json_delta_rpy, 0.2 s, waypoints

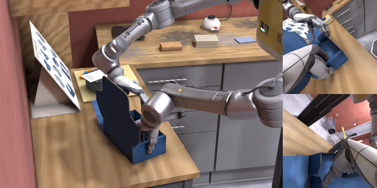R 646 -24 72, 17 39 -90, -89 45 3, 101, tips 9 -10 133, 24 100 138, 7 114 136, -11 113 132. L 638 155 39, -1 7 -100, -15 99 7, 3, tips 17 -42 132, 24 -62 133, 6 -60 132, -11 -59 130. Base. Camera 985 1333 911, -23 -85 -47, -96 27 -1

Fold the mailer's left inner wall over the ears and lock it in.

{"right": {"position": {"x": 0.6, "y": -0.6, "z": 14.0}, "rotation": {"roll": 0.0, "pitch": 0.1, "yaw": -0.1}, "grip": 1.00, "thumb": {"thumb_x": 0.1, "thumb_y": -0.5, "thumb_z": 0.2}, "index": {"index_x": 1.0, "index_y": 12.0, "index_z": -3.0}, "middle": {"middle_x": -0.4, "middle_y": -1.5, "middle_z": 0.0}, "ring": {"ring_x": 0.0, "ring_y": -0.4, "ring_z": 0.0}}, "left": {"position": {"x": -0.7, "y": 1.3, "z": -9.1}, "rotation": {"roll": 0.4, "pitch": 0.2, "yaw": -0.2}, "grip": 0.00, "thumb": {"thumb_x": 2.7, "thumb_y": -27.2, "thumb_z": -12.7}, "index": {"index_x": -1.6, "index_y": 13.8, "index_z": -5.5}, "middle": {"middle_x": 0.2, "middle_y": 2.6, "middle_z": -0.4}, "ring": {"ring_x": 0.0, "ring_y": 1.3, "ring_z": -0.5}}, "base": {"forward": 0.0, "left": 0.1, "turn_left": 0.0}}
